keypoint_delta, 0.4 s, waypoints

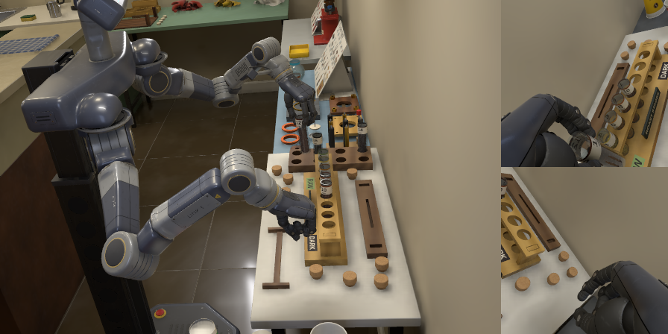R 20 712 917, 0 100 0, 94 0 34, 0, tips 17 47 121, 21 73 125, 5 33 83, -10 40 66, -21 39 59. L 75 687 1435, 6 100 -6, -72 8 69, 25, tips 15 -25 124, 24 -64 126, 6 -66 125, -10 -41 57, -22 -41 52. Base. Camera 929, -6 50 87, 99 11 0

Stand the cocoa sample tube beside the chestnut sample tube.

R500499499496501500505501503t498500499i501501501m500500500r500500500l500500500 L513481405511499489489501511t502487497i499508498m499505499r499499499l500499499 B500500500
